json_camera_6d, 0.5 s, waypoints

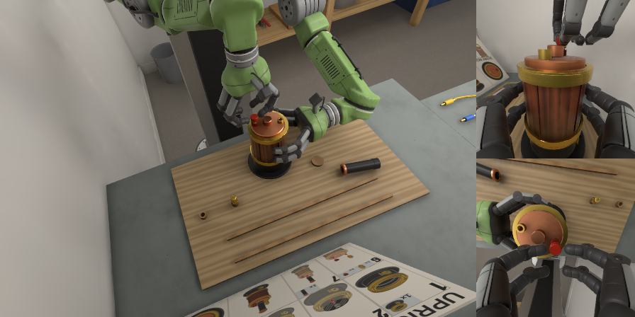R 29 -100 611, 13 57 81, -87 46 -18, 22, tips 18 -18 130, 18 20 130, -18 17 130, -18 -17 130. L 77 -47 662, -92 38 -6, -34 -74 57, 79, tips 18 45 146, 18 -50 147, -18 -50 146, -18 45 146. Base. Camera 620, -13 -57 -81
{"right": {"position": [0.029, -0.100, 0.611], "rotation": [0.472, 0.686, -0.554, -0.872, 0.458, -0.175], "gripper": 0.022, "thumb": [0.018, -0.018, 0.130], "index": [0.018, 0.020, 0.130], "middle": [-0.018, 0.017, 0.130], "ring": [-0.018, -0.017, 0.130]}, "left": {"position": [0.077, -0.047, 0.662], "rotation": [-0.169, -0.553, -0.816, -0.342, -0.744, 0.574], "gripper": 0.079, "thumb": [0.018, 0.045, 0.146], "index": [0.018, -0.050, 0.147], "middle": [-0.018, -0.050, 0.146], "ring": [-0.018, 0.045, 0.146]}, "base": [0.000, 0.000, 0.000]}

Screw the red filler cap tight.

{"right": {"position": [0.020, -0.091, 0.604], "rotation": [0.931, 0.208, -0.300, -0.340, 0.795, -0.502], "gripper": 0.021, "thumb": [0.018, -0.018, 0.130], "index": [0.018, 0.018, 0.130], "middle": [-0.018, 0.018, 0.130], "ring": [-0.018, -0.017, 0.130]}, "left": {"position": [0.077, -0.048, 0.662], "rotation": [-0.170, -0.553, -0.816, -0.342, -0.744, 0.575], "gripper": 0.065, "thumb": [0.018, 0.014, 0.140], "index": [0.018, -0.003, 0.137], "middle": [-0.018, -0.001, 0.135], "ring": [-0.018, -0.002, 0.133]}, "base": [0.000, 0.000, 0.000]}
